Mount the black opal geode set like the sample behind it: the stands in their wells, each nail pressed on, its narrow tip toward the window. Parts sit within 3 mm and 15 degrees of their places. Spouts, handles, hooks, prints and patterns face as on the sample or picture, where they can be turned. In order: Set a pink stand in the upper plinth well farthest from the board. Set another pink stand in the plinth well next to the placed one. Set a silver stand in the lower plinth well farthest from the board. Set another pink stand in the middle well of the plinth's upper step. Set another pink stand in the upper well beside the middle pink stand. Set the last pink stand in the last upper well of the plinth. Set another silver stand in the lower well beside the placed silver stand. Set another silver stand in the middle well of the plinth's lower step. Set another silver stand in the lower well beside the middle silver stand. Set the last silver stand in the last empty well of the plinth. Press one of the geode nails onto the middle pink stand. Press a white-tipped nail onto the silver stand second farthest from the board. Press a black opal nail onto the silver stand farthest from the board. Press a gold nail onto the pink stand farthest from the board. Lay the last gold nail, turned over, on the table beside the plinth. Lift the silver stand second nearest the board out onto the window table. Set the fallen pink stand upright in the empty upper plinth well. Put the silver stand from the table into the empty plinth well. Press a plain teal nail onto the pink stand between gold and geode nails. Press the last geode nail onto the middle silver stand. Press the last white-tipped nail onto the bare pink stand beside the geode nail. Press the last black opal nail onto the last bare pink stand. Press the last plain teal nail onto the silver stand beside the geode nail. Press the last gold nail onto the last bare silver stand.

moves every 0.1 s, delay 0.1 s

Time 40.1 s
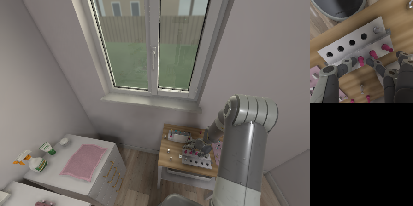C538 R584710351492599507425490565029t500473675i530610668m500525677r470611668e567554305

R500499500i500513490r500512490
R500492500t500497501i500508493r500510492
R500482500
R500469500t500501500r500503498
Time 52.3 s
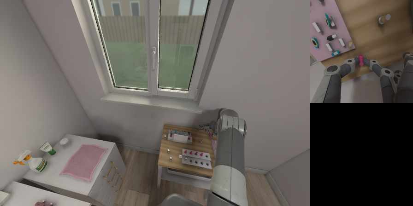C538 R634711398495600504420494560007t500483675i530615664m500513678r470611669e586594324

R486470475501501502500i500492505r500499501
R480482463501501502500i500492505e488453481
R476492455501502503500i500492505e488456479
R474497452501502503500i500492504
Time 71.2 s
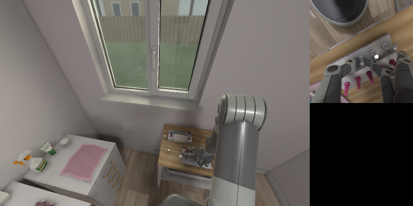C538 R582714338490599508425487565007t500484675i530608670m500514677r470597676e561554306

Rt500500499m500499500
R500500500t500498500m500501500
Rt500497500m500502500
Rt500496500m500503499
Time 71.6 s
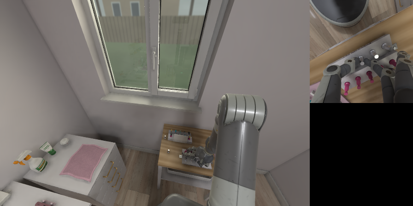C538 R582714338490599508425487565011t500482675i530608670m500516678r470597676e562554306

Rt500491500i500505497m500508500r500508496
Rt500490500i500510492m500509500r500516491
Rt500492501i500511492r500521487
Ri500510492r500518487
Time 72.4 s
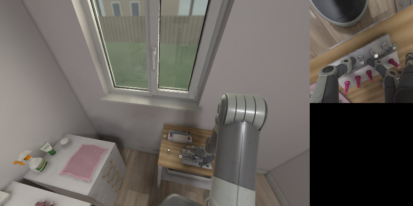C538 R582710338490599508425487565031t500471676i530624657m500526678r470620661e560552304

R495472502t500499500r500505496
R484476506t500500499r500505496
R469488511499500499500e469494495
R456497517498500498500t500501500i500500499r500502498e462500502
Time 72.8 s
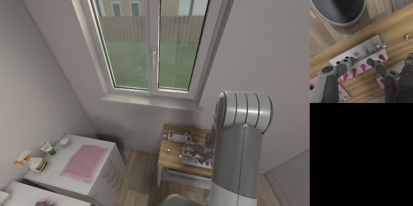C538 R574702341490599508425487565032t500471676i530624657m500526678r470624658e550547299

R448499521e459503503
R445500522499500498500i500501499r500502498e458505502
R444500522499500498500i500505496e459506501
R443500522499499499500i500505496e459508501
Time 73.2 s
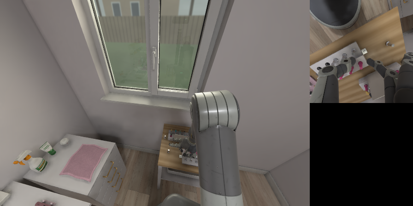C538 R551702350494600506425491565031t500471676i530622659m500526678r470623659e532549300

R444500522499499499500i500503497e460510500
R452503519499500499500
R464508514499500499500
R479512508i500503497
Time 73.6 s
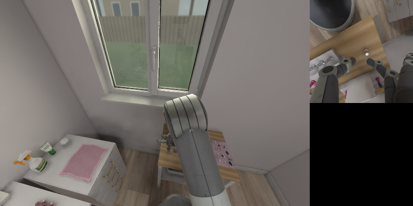C538 R531703358496600504424494565031t500472676i530622659m500526678r470623659e517554301

R491511504
R498507501
hold
Ri500503497
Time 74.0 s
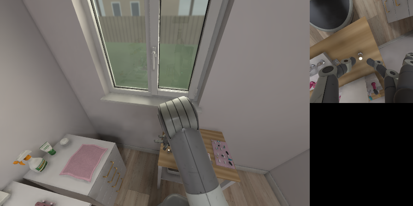C538 R528707359495600504424494565031t500472676i530623659m500526678r470623659e515556303

hold
hold
R502504500t500505500i500502498m500496501r500502498
R503510501
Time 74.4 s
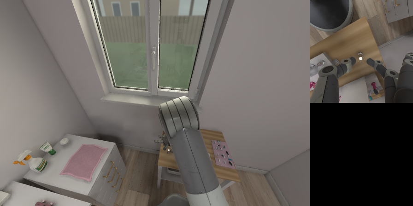C538 R529708359495600504424494565028t500473676i530622660m500525678r470622659e516557303

R502516501t500505500m500496500
R500519500t500505500m500494500
R500515500t500505500m500494500
R500508500t500505500
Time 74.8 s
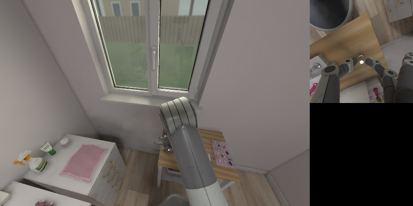C538 R529715359495600504424494565016t500479676i530621660m500518678r470622660e517561308

Rt500505500m500494500
Rt500505500m500494500
Rt500505500m500494500
Rt500503499m500495498
Rt500507497i500500499m500488494r500499500
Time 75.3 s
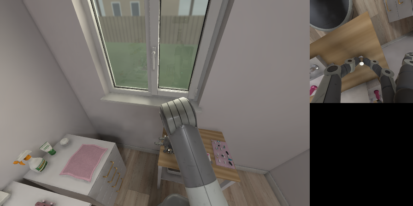C538 R529715359495600504424494565009t500483677i530621660m500515679r470622660e517561308

R500499500t500512494i500496503m500481490r500496503
R500492500t500513494i500493506m500480490r500493506
R501482500t500514494i500494505m500479491r500494505e497490488
R507470497i500495503r500495503e500482480
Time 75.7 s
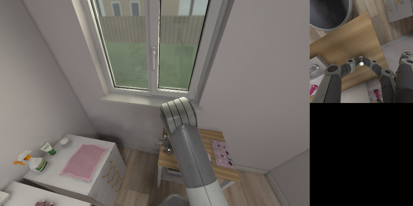C538 R529711359495600504424494565007t500484675i530613666m500514678r470614666e516559306

R515463494501500501500t500513495i500496503r500496503e508476476
R530470488i500497502r500497502e521476481
R543482483501500502500e531481490
R551493481501500502500
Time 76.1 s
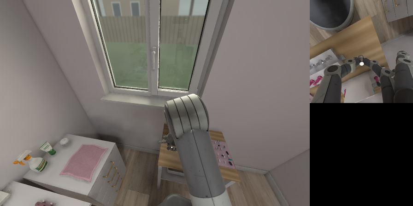C538 R541699354493600506424491565007t500484675i530608670m500514678r470608670e525549298

R554498479502500502500
R556500478502500502500i500499501r500499501
R557500478501501503500
R556501478501501503500e538498498
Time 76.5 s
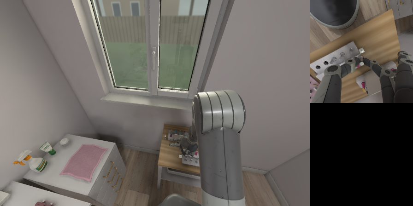C538 R565699345490599509425486565007t500484675i530608670m500514678r470608670e544545297

R555501479502500502500i500500499r500500499e536500498
R553503479502500501500e536502499
R549508481501500502500e536506502
R534518488501500501500e531513509
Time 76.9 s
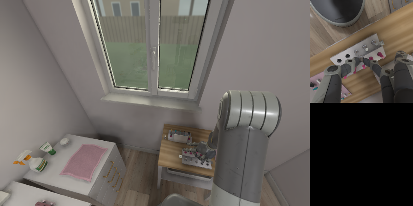C538 R588700336486598512425482564007t500484675i530603674m500514678r470603674e560546297

R518525495e524516514
R506520499500500500500e515513512
R500512501e507508507
Re502503503
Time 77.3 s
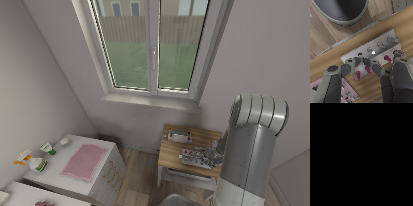C538 R593709335485598512426481564007t500484676i530602674m500514678r470602674e568552301

R499501500
hold
hold
hold
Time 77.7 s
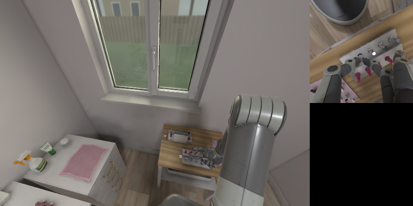C538 R593709335486598512426481564007t500484676i530602674m500514678r470602674e568552301

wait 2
R500505501
R500509502
R500508501
R501504500500500499500
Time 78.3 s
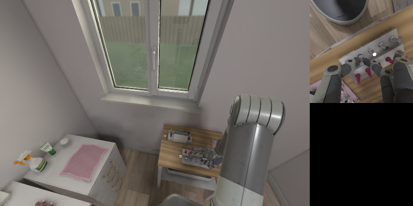C538 R592712335485598512426481564007t500484676i530602674m500514678r470602674e570554303

R501502499
R501502499499500499500
R499504501496500496500
R497506503494500493500
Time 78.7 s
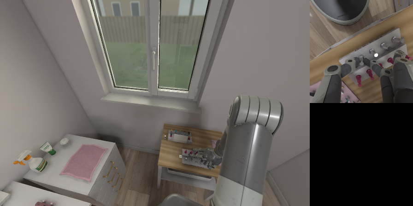C538 R593713335487599511425483564007t500484675i530602674m500514678r470602674e567555305

hold
R499501501499500498500
hold
hold
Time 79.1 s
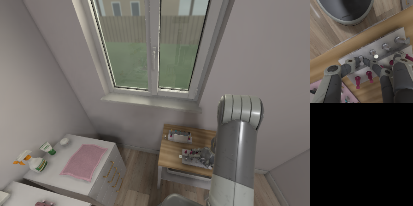C538 R592714336493600506425491565007t500484676i530602674m500514678r470602674e562556308

Rt500510496i500505497m500484493r500505497
Rt500503499i500502499m500494498r500502499
Rt500499500i500501500m500501500r500501500
Rt500498500m500502500
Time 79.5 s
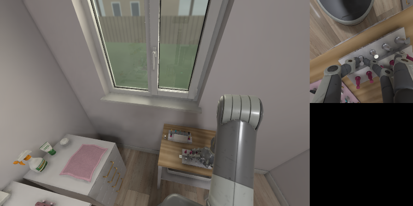C538 R592714336493600506424491565008t500483676i530603673m500515678r470603673e562556308

Rt500497500i500499501m500503500
Rt500496500i500498501m500504500r500498501
Rt500488500i500510493m500511500r500511493
Rt500491500i500514490m500509500r500516489
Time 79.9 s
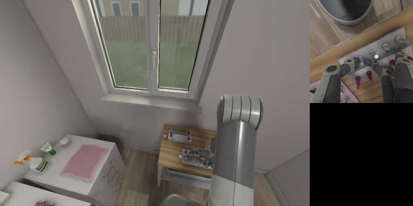C538 R592714336493600506424491565015t500480676i530601675m500518679r470602674e562556308

Rt500493500i500515490r500516489
Ri500517487r500512491
Rr500506495
Ri500507494r500505495
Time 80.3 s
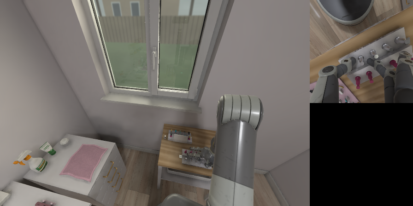C538 R592714336493600506424491565031t500472676i530616664m500526679r470620661e562556308

R500499500i500505496r500504496
R499491500i500505496
R497481500r500503498
R486474500500503500500i500505496e473484486
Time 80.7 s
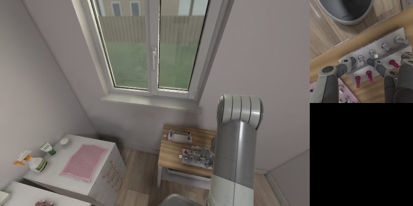C538 R592711336493600506425491565032t500472676i530620661m500526679r470623658e560553305

R472472501499505500500i500504496e464482483
R455481502499507499500i500503497e461485484
R445493504499510499500i500503497e460491488
R441499509499511500500i500504496e459497494
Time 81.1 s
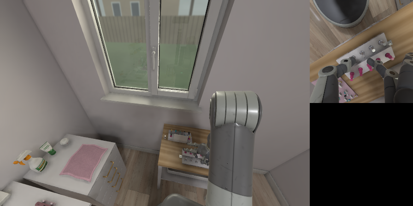C538 R574702337494600506432492573032t500471676i530621660m500526679r470625657e544547299

R442500517499511500500e457502497
R446500527499510500500i500505496e457507501
R452500536500509500500i500503497e458513505
R458500544500509500500i500503497
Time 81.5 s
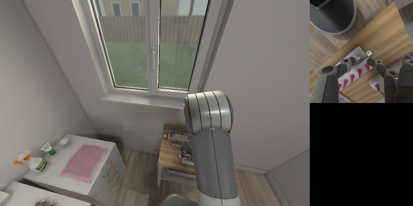C538 R550702348496600506445493583032t500471676i530624658m500526679r470625657e524550299

R463500549500508500500i500501499
R468500552500507500500
R471500554500507500500
R472500555500507500500
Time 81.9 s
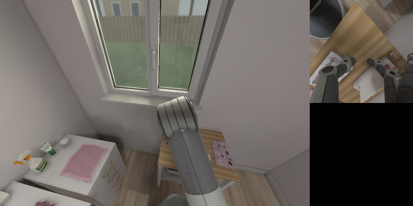C538 R536702371497600505455494589032t500471676i530625657m500526679r470625657e511561305

R472501553501506500500e480532517
R475506547501506500500e484532517
R480511538501505501500e490530517
R490512522
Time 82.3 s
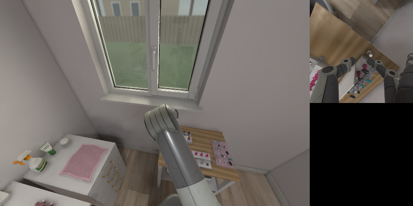C538 R525703389498600505463495593032t500472676i530625657m500526679r470625657e503575313

R498509508
R501504501
R501501500501500500500
hold
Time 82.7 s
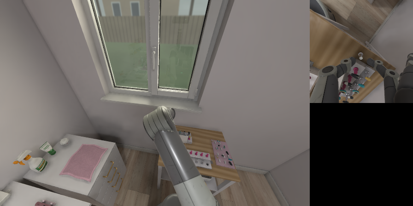C538 R524707393498600505464494593032t500472676i530625657m500527679r470625657e503577314

hold
hold
hold
R501504500t500505500m500494500
R502510500
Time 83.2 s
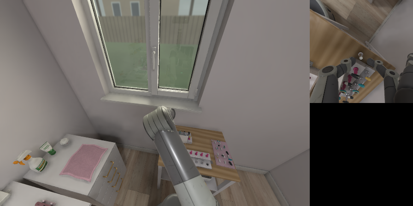C538 R524707393498600506464494593032t500472676i530625657m500526679r470625657e503578315

R502516500t500505500m500494500
R501519500t500505500m500494499
R500515500t500505500m500494499
R500508500t500505500m500494500
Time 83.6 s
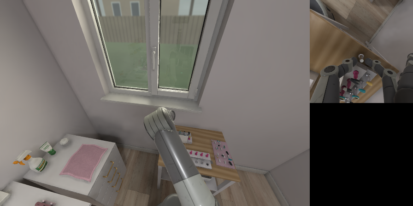C538 R524714393498600505464494593018t500477676i530625657m500519678r470625657e503582317

R500503500t500505500m500495500
Rt500505500m500495500
Rt500505500m500494500
Rt500502499i500499501m500495498r500499501
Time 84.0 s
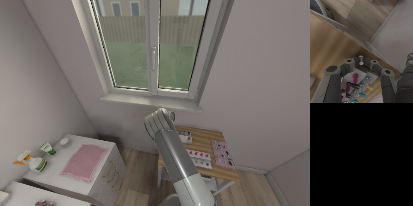C538 R524715393498600506464494593009t500482676i530625657m500514679r470625657e504582317

Rt500506497i500495505m500489495r500496503
R500499500t500510495i500493506m500482491r500493506
R500491500t500512495i500492506r500493506
R500480500t500512495i500490508m500482492r500492506
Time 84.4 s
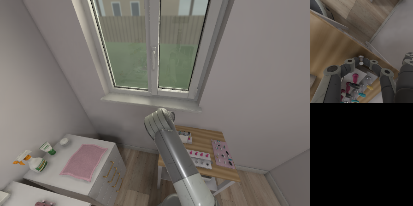C538 R524714393498600506464494593006t500483675i530617664m500513678r470619662e504581317

R501465499t500512495i500493505m500481492r500492506e499481488
R503453498r500492506e500474483
R510453492500498500500t500513495i500498501m500480491r500492505e506470481
R519462485500496500500i500497502r500492505e512469482
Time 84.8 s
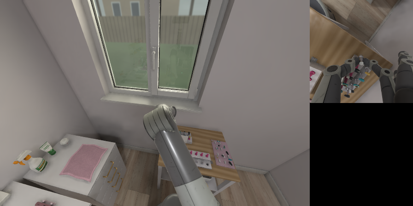C538 R526696392498600507462493592006t500483675i530609669m500512678r470610669e505570310

R532477476501495501500i500495503e519470485
R541490469501494501500i500495503r500493504
R546497465501492501500
R547499464501492501500i500497501
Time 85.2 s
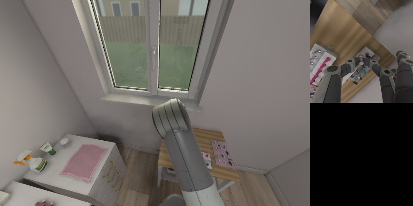C538 R545690377495599509452490587006t500483675i530604672m500512678r470601674e515557304

R547500464501492501500i500497501r500497501e532480491
R547500464501492501500i500497502e532483491
R547500465501493501500i500495502r500498501e534485491
R547500464501493501500r500496501e535486491
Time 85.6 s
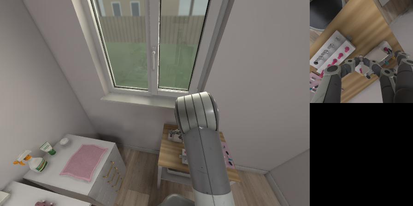C538 R563690364493599510444487582006t500483675i530601674m500512678r470598675e531549300

R546500464501492501500i500498501e535488492
R546500465501492501500i500497501r500497501e534491492
R547500465501492501500e534493492
R547500465501492501500e533495492
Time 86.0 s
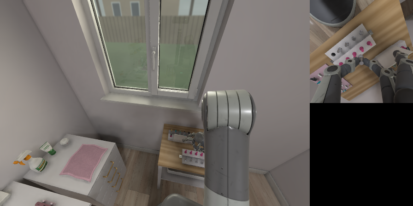C538 R583690348490599512434484574006t500483675i530596676m500512678r470595676e547545296

R546501464501492501500e533498494
R543505467501493501500e532501497
R534515474501494501500e530508505
R522527483500496501500
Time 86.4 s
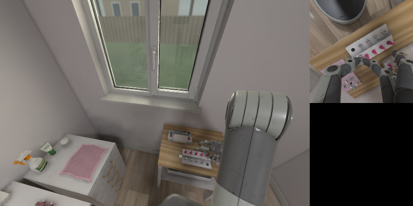C538 R602694333486598513426481565006t500483675i530595676m500512678r470595676e561545295

R509536494500498500500
R500539501
R497528502
R498514502
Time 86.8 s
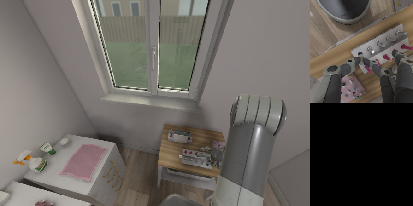C538 R603708333485598512426481564006t500483675i530595676m500512678r470595676e570554302

hold
R500501500
hold
hold
hold
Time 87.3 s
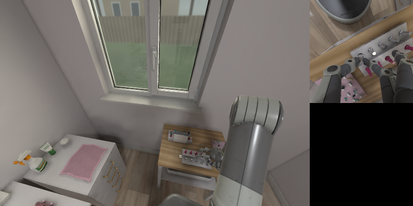C538 R603709333486598513426481564006t500483675i530595676m500512678r470595676e570554303

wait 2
R499504502
R499508504
R500508503
R501505500499499499500
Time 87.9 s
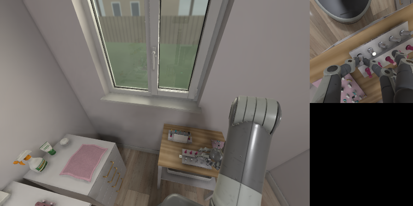C538 R603711334486598512426481564006t500483675i530595676m500512678r470595676e571556305

R501503498
R501502499499500499500e495502505
R499504501497501496500
R497506503494500493500
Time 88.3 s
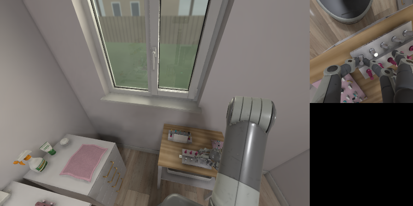C538 R603713334489599510425485565006t500483675i530595676m500513678r470595676e568558308

R497504502
R499501501499500498500
hold
hold
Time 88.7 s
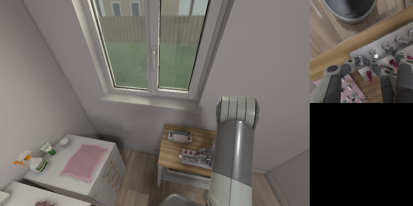C538 R602714334493600506424491565006t500483675i530595676m500513678r470595676e564559310

Rt500509496m500485493
Rt500503499m500495498
R500500500t500499500m500501500
Rt500498500m500502500
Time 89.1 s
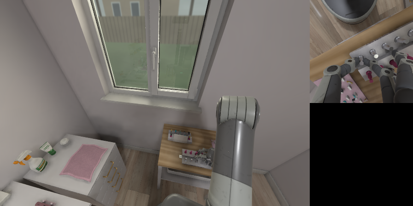C538 R602714334493600506424491565009t500482676i530595676m500514678r470595676e564559310

Rt500497500m500503500
Rt500496500m500503500
Rt500487500i500514492m500513500r500514493
Rt500487500i500520489m500514500r500520489
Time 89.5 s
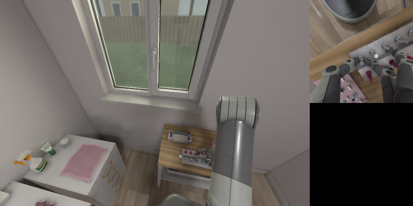C538 R602714334493600506424491565018t500478676i530597675m500519678r470597675e564559310

Ri500520488r500522486
Ri500517488r500516489
Ri500512491r500511491
Rm500502500r500507494
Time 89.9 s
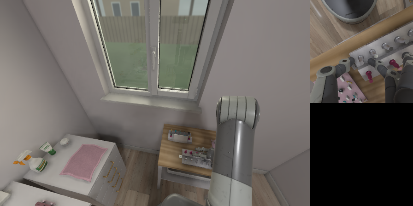C538 R602714334493600506424491565038t500467676i530622659m500529678r470622660e564559310

R500498500i500504497
R501491500i500501499m500502500r500505496
R503484501m500501500
R514478505499499499500
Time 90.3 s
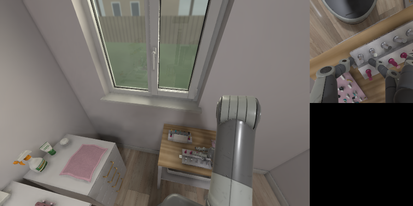C538 R604709335493600506424491565040t500467676i530623659m500531678r470622659e563556308

R527477510498497498500i500502498
R541485516498496498500
R550495519498495498500e514520516
R555500520498494497500
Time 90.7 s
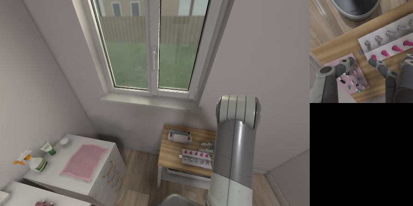C538 R619704341496600503421495560040t500467676i530623659m500531678r470623658e565560311

R554500522498494497500
R548500525498495497500
R540501528499497497500
R524505529500498498500
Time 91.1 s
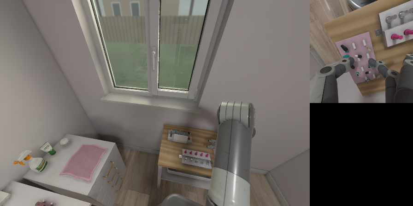C538 R642704353500600500416500554040t500467676i530623659m500531678r470623658e574571317

R510509525e504521512
R503511515
R500509506
R500504500
